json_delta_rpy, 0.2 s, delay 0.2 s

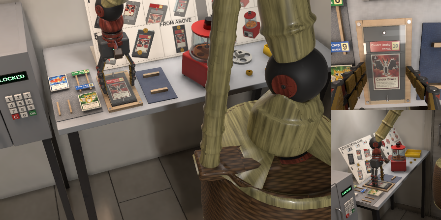R 441 397 38, -1 0 -100, 20 -98 0, 84. Camera -567 368 775, 75 -10 -65, -13 -99 0

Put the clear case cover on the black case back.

{"arm": {"position": {"x": -0.2, "y": 0.4, "z": -3.0}, "grip": 0.59}}
